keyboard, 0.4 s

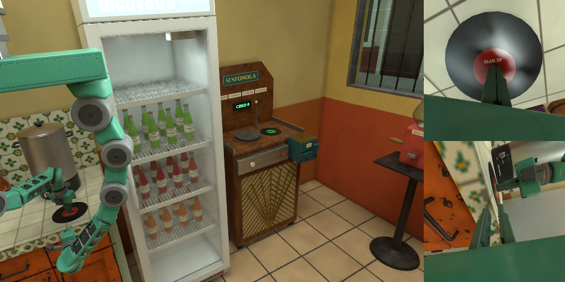R -744 857 1007, -46 5 89, -3 -100 5, 16. L -813 864 1144, 2 99 10, 99 0 -16, 0. Base. Camera 1760, -3 40 92, 100 7 0

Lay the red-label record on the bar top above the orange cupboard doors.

R> d2 s5 L> a1 r13
